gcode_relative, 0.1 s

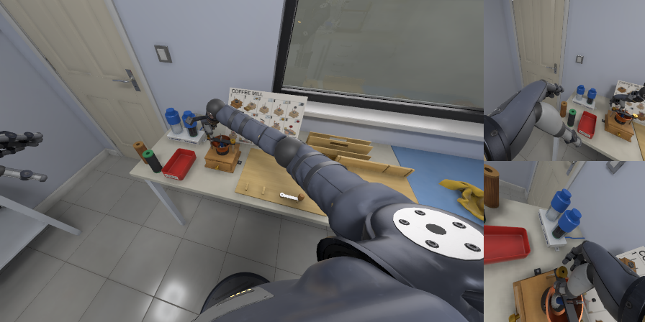R 746 -134 158, 0 0 -100, 99 12 0, 26, tips 15 18 124, 15 74 125, 6 43 74, -10 40 66, -22 39 59. L 541 296 401, 28 -70 -65, -95 -12 -28, 96, tips 15 12 123, 21 -106 124, 4 -106 125, -13 -107 122, -28 -104 102. Base. Head -24 49. Camera 122 -31 672, 60 -27 -75, -41 -91 0

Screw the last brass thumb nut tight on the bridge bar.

T1 G91 G1 X0.8 Y0.0 Z-0.2 A-0.2 B0.1 C3.2 S20.4
T1 M100 (thumb) -1.1 -3.2 1.0
T1 M100 (index) -1.0 8.9 2.0
T1 M100 (middle) 0.0 1.0 2.0
T1 M100 (ring) 0.0 0.0 3.0
T1 M100 (little) 0.0 0.0 2.0
